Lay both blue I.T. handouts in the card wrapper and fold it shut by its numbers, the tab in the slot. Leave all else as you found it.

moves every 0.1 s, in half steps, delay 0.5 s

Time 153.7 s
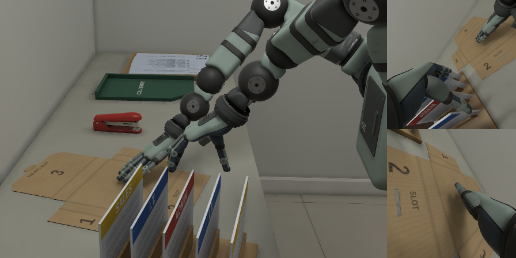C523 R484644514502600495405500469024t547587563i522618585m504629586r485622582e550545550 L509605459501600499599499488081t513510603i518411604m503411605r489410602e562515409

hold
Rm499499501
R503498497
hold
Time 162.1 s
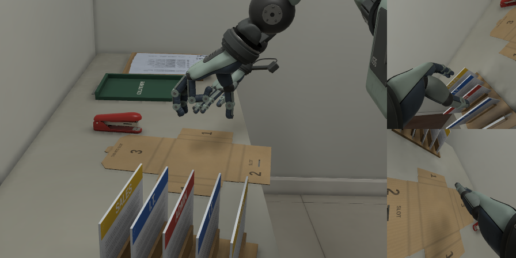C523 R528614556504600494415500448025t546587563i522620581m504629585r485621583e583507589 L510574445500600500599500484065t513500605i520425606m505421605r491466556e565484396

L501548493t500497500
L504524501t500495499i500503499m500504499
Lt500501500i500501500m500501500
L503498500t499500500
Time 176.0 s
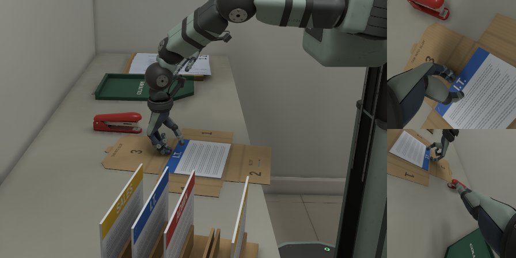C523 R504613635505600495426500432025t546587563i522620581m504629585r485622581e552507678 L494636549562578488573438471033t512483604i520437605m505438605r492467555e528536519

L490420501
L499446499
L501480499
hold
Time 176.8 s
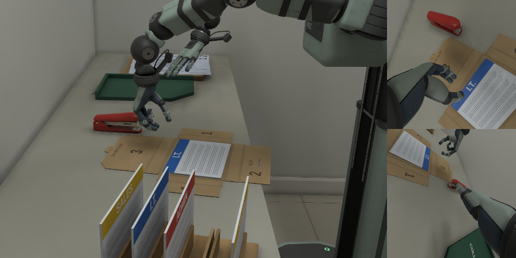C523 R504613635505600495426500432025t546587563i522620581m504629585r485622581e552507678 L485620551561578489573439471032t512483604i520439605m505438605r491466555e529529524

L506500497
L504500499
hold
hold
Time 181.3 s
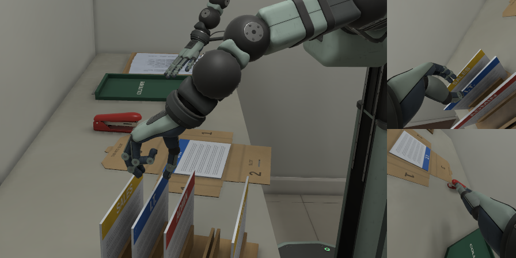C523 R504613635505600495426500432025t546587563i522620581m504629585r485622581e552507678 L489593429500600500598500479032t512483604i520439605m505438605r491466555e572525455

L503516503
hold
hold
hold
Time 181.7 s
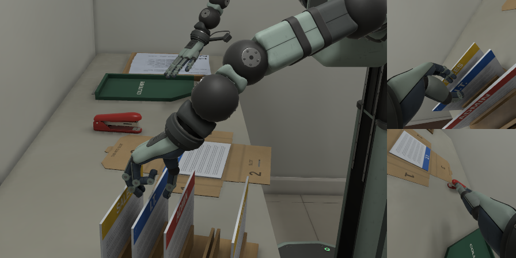C523 R504613635505600495426500432025t546587563i522620581m504629585r485622581e552507678 L489604430500600500598500480032t512483604i520439605m505438605r491466555e571530455

hold
L501496501
L500496503
hold
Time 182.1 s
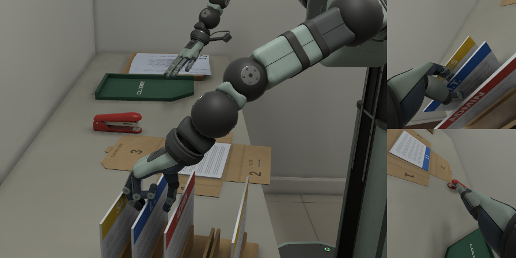C523 R504613635505600495426500432025t546587563i522620581m504629585r485622581e552507678 L489609430500600500598500480032t512483604i520439605m505438605r491466555e570533455

hold
L503498503
hold
Lt500497500i500503500m501503500
Lt500496500i500505500m501505500
Lt500496500
Lt500496500i500505500m500505500
Lt500496500i500505500m500505500
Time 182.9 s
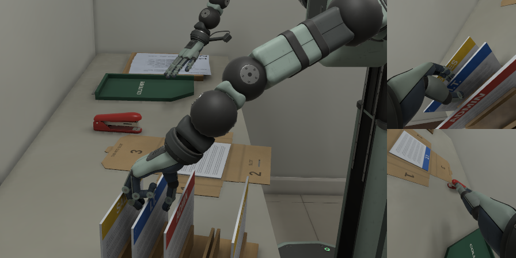C523 R504613635505600495426500432025t546587563i522620581m504629585r485622581e552507678 L488608430500600500598500480032t512483604i520439605m505438605r491466555e570533455

Li500505500m500505500
Lt500496500i500505500m500505500
Li500505500m500505500
Lt500496500i500505500m500505500
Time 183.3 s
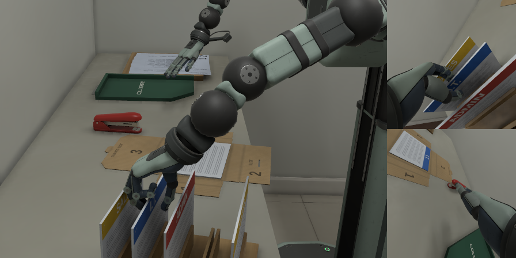C523 R504613635505600495426500432025t546587563i522620581m504629585r485622581e552507678 L488609430500600500598500480026t512480604i520442605m506442605r491466555e570532455

Lt500496500i500505500m500505500
Lt500496500i500505500m500505500
Lt500496500i500505500m500505500
Lt500496500i500501499m500501499
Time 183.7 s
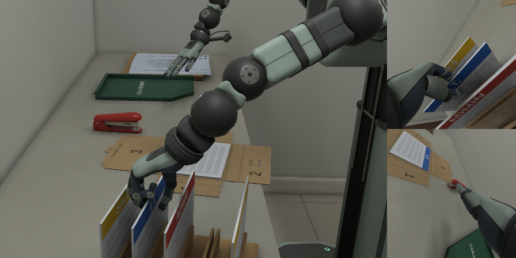C523 R504613635505600495426500432025t546587563i522620581m504629585r485622581e552507678 L488608430500600500598500480016t513476604i520448605m506448605r491466555e570532455

Lt500496500m499500499
Lt500496499i499505499m499504499
Lt501489496i498509498m499508497r500500498
Lt502483492i497513495m499512494
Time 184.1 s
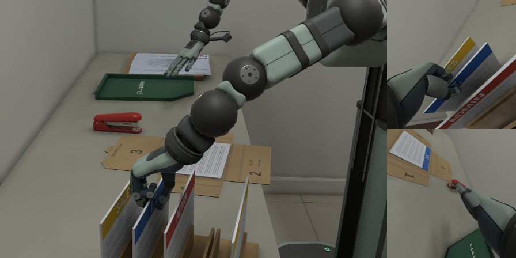C523 R504613635505600495426500432025t546587563i522620581m504629585r485622581e552507678 L488608430500600500598500480006t513472604i520454606m506453605r491466555e570532455

Lt502481491i496513494m499512493r500500497
Lm499511494
L506490500i496511495r500500498
L506474500r500500498
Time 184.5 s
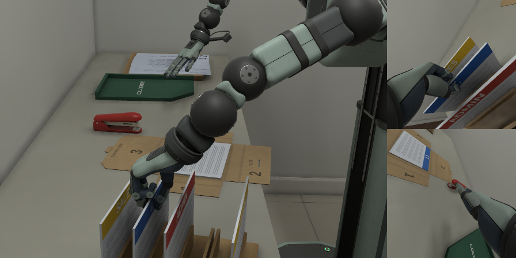C523 R504613635505600495426500432025t546587563i522620581m504629585r485622581e552507678 L488608430500600500598500480001t513468605i520455606m505454606r491466555e570532455

L504448501r500500498
L503416503
L504404504r500499498
L501402504e500464508
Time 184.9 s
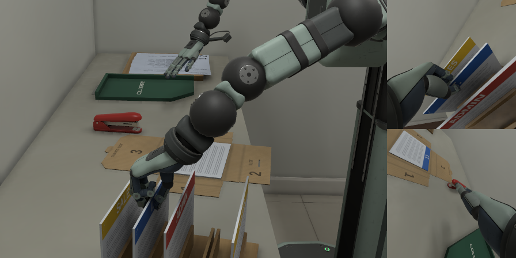C523 R504613635505600495426500432025t546587563i522620581m504629585r485622581e552507678 L488609430500600500598500480000t512468604i519457606m505457605r491466552e570532455

L500404503
L501404501r500499498
L503408503
L503416503
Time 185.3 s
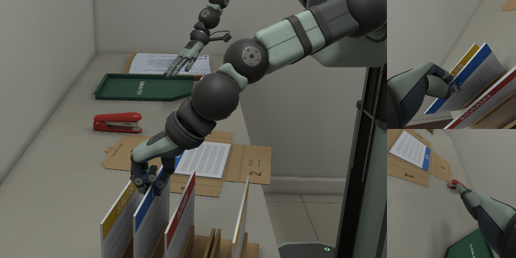C523 R504613635505600495426500432025t546587563i522620581m504629585r485622581e552507678 L489602430500600500598500480000t512468604i518457606m504457605r492466550e572527454

L503438503
L503470503
hold
hold
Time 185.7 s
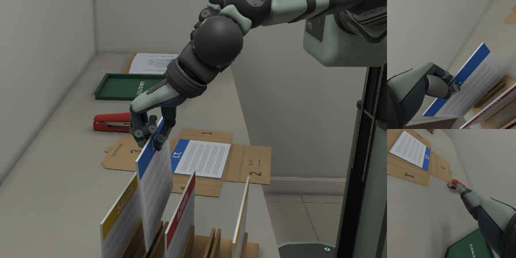C523 R504613635505600495426500432025t546587563i522620581m504629585r485622581e552507678 L488578430500600500598500480000t512468604i518457606m504457605r491465548e573519456

hold
Lt501481492m500509495r500499500
L508498520
L518498550
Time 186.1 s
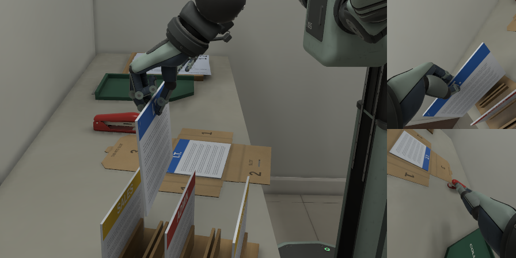C523 R504613635505600495426500432025t546587563i522620581m504629585r485622581e552507678 L489566430500600500598500480000t512468604i518457606m504457605r491464547e572513459

L527496581501500499500
L534494602
L537494610500500497500
L537496613
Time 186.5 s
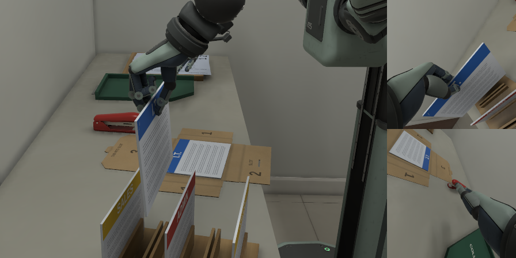C523 R504613635505600495426500432025t546587563i522620581m504629585r485622581e552507678 L488566430500600500598500480000t512468604i518457606m504457605r491464547e572513459

L534498613500500497500e524510490
L534498613e511516492
L535498612500500497500e504508496
L538500612
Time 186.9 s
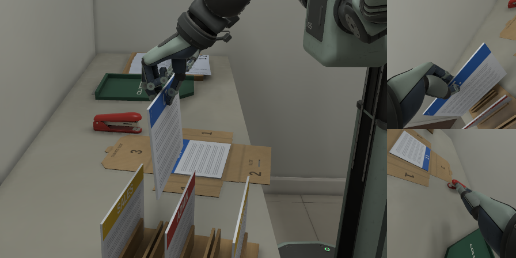C523 R504613635505600495426500432025t546587563i522620581m504629585r485622581e552507678 L492566442501600500598500480000t512468604i518457606m505457605r491463547e583512455

L537502610501500496500
L535506612
L532514612501500496500
L531520610500500494500
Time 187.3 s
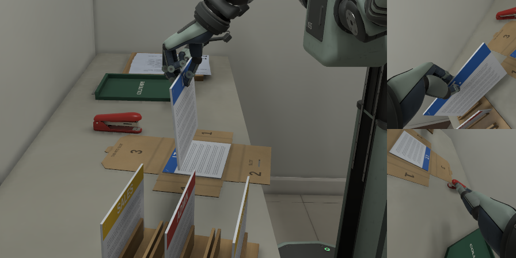C523 R504613635505600495426500432025t546587563i522620581m504629585r485622581e552507678 L500565469502600500598498480000t512468604i518457606m505457605r491463547e590514453

L530526609500498494500
L531532608500498494500
L530536606501500493500
L528538605501500493500e425464575
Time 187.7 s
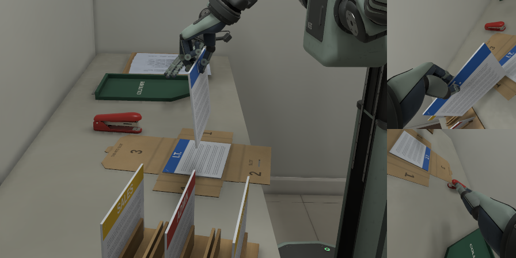C523 R504613635505600495426500432025t546587563i522620581m504629585r485622581e552507678 L507566493504600499598496481000t512468604i518457606m505457605r491463547e588511455

L524546600501500493500e421468590
L521556595500498492500
L514572576500498489500
L501592549499500487500
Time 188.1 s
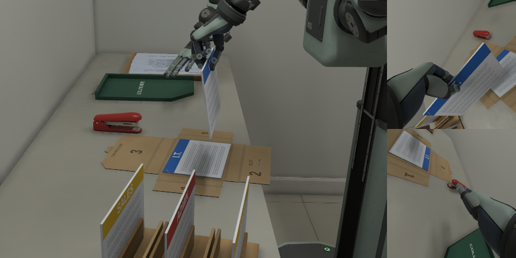C523 R504613635505600495426500432025t546587563i522620581m504629585r485622581e552507678 L514572517508600499598492482000t512468604i518457606m505457605r491463547e577499465

L491592523499500487500
L490574507499500490500
L496546499500500494500
L500518497
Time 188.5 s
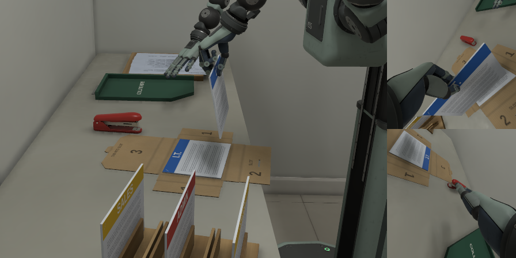C523 R504613635505600495426500432025t546587563i522620581m504629585r485622581e552507678 L518581537513599499597487481000t512468604i518457606m505457605r491463547e560492485

hold
Lt500481492
L501498499
hold
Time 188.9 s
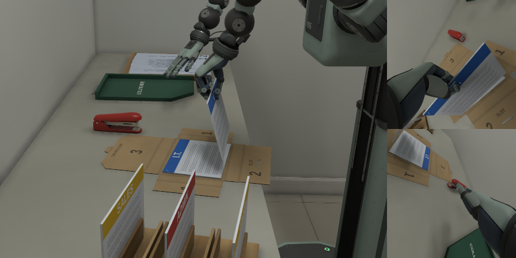C523 R504614635505600495426500432025t546587563i522620581m504629585r485622581e552507678 L518601547523597497596477482000t512468604i518457606m505457605r491463547e545500496

hold
L501500496
hold
hold
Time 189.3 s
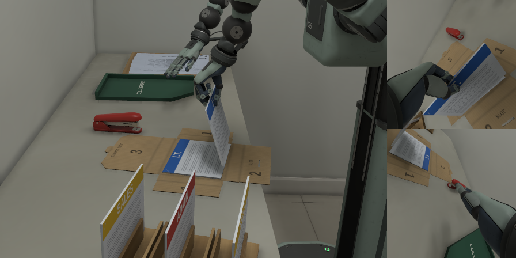C523 R504613635505600495426500432025t546587563i522620581m504629585r485622581e552507678 L518604546524597497595476482000t511468604i518457606m505457605r491463547e544502496

hold
L494512500497500492500
L487526501496500484500
L484534501494498483500
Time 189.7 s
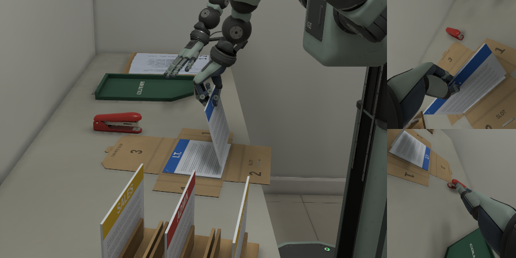C523 R504613635505600495426500432025t546587563i522620581m504629585r485622581e552507678 L517604546524597497595476482000t511468604i518457606m505457605r491463547e544502496

L483532500496498484500
L487526501499500487500e482530510
L492520500500502492500
L499510499499500496500
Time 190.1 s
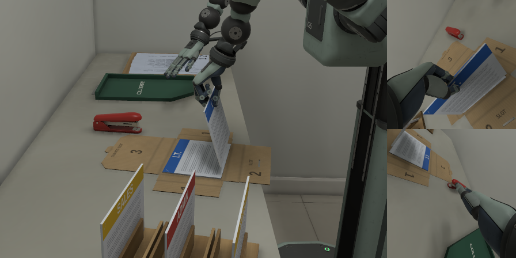C523 R504613635505600495426500432025t546587563i522620581m504629585r485622581e552507678 L517605546526596497595474482000t511468604i518457606m505457605r491463547e543503497

L501502499
hold
hold
L489506500500500489500t501486495i499508497m500508496
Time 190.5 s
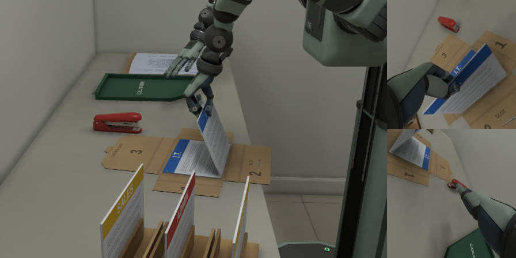C523 R504614635505600495426500432025t546587563i522620581m504629585r485622581e552507678 L513612547537593494591462484000t511468604i518457606m505457605r491463547e539509500

L476514501497500477500t500495499i500503499m500503499
L469520503494500472500t500501500i500499500m499500500
L467522504494500472500m499499500
L465528504497500480500i499499500
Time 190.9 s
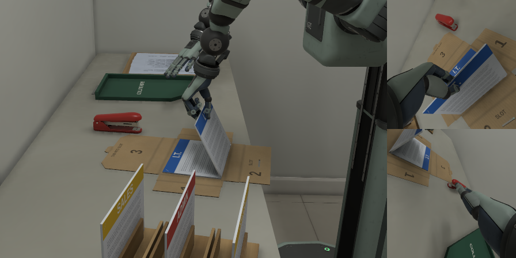C523 R504613635505600495426500432025t546587563i522620581m504629585r485622581e552507678 L513613547539592493590460484000t511468604i518457606m505457605r491463547e538510501

L462534504t500500499m500499500
L463538506t500503499i500497499m500497499
L465542504t500507500i500491499m500491499r500501502
L470542504t501510501i501486500m500488500r500502505
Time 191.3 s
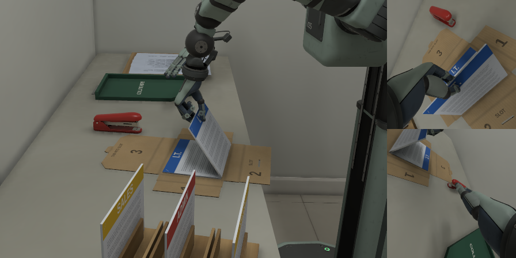C523 R504613635505600495426500432025t546587563i522620581m504629585r485622581e552507678 L509616547552585492584448485001t511470604i518456606m505456606r491463547e535514506

L477542503t501511501i501483498m500488500r500502505
L484536501t501509501i502488499m500492500r500501505
L489530500t501504500i501496500m500495499r500501504
L492520500i501501501
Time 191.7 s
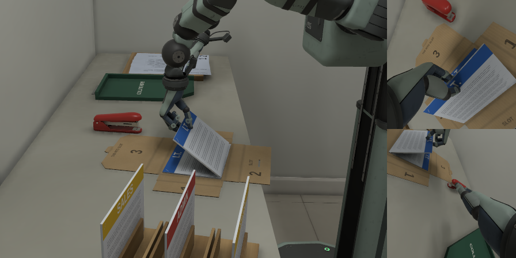C523 R504613635505600495426500432025t546587563i522620581m504629585r485622581e552507678 L501623549560580491579440486004t511471604i518454606m505454606r491463547e531523514

L493514501m501498500
L484504501
L476494501m500501500
L470472504
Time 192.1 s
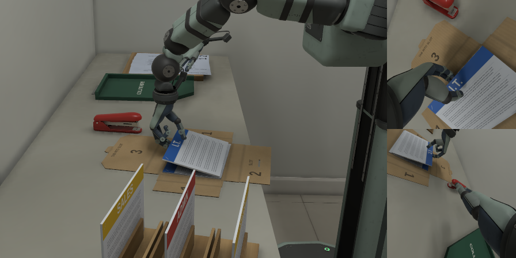C523 R504614635505600495426500432025t546587563i522620581m504629585r485622581e552507678 L495633550560580491579440486031t512482605i519437604m505440606r492466552e529532519

L470452504
L477428503
L489420500
L499446499
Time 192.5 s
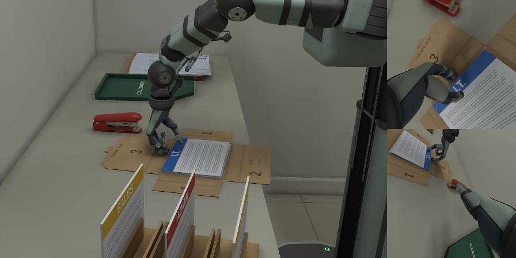C523 R504613635505600495426500432025t546587563i522620581m504629585r485622581e552507678 L492636550559580491579440486033t513483604i520438605m506437605r492466555e528536522

hold
L503498497
hold
hold
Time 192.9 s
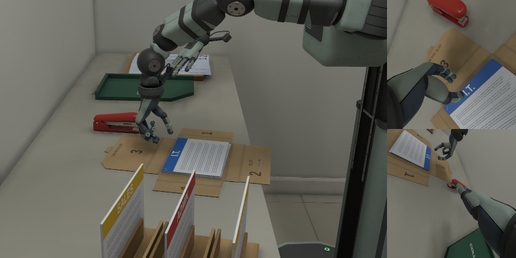C523 R504614635505600495426500432025t546587563i522620581m504629585r485622581e552507678 L485627551559580491579440486033t513483604i520438605m505438605r492466555e529532525

Lt500503501i499496501m500504499
Lt500511502i498487502m499514490
Lt500520500i496480500m499524473
Lt500522498i494481498m500519465
